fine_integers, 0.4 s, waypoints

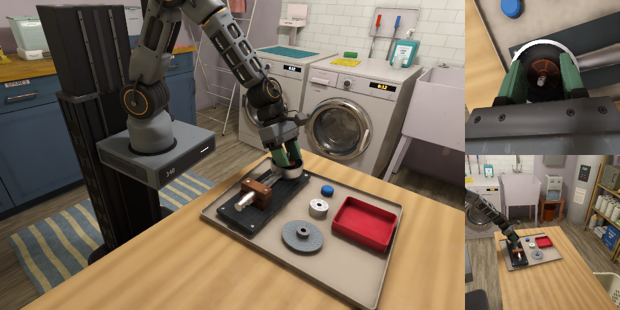R 505 84 82, 54 -13 -83, -25 -97 -1, 45. Base. Camera 709 -529 468, -46 73 -52, 84 54 2
50516,8405,8173,29210,-3805,8855,4460,0,0,0

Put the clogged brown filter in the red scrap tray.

50524,8442,8765,29207,-3799,8861,3646,3,0,0
